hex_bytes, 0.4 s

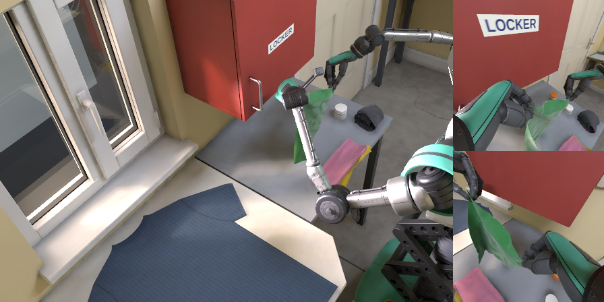R 277 1144 1345, -21 87 -44, -93 -3 38, 0, tips 15 41 125, 21 52 126, 4 47 125, -12 47 122, -27 49 109. L 147 1052 1196, 44 81 39, 55 11 -83, 0, tips 15 -42 122, 21 -55 125, 4 -56 124, -12 -52 122, -28 -54 109. Base. Camera 2169, -7 73 68, 100 9 0

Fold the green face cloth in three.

8838476827654DA8E4FFF8008008008008008008008008008008008008008008007448128318C889E689FFF800800800800800800800800800800800800800800800800800800
